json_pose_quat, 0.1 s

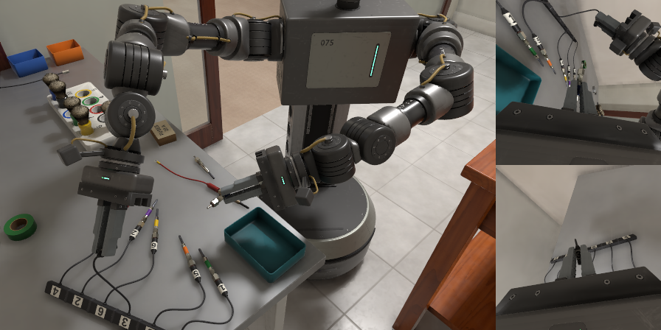R 749 -522 153, 70 -19 -69, -44 -88 -19, 10. L 610 -330 118, 13 -95 -29, -40 -32 86, 7. Camera 1113 -308 645, -74 2 -67, 3 100 0
{"right": {"position": [0.749, -0.522, 0.153], "rotation": [0.000, -0.886, 0.246, -0.393], "gripper": 0.010}, "left": {"position": [0.610, -0.330, 0.118], "rotation": [0.571, 0.793, -0.126, 0.174], "gripper": 0.007}}

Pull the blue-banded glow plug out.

{"right": {"position": [0.767, -0.545, 0.152], "rotation": [-0.015, -0.874, 0.241, -0.421], "gripper": 0.000}, "left": {"position": [0.613, -0.324, 0.118], "rotation": [0.545, 0.790, -0.199, 0.200], "gripper": 0.000}}
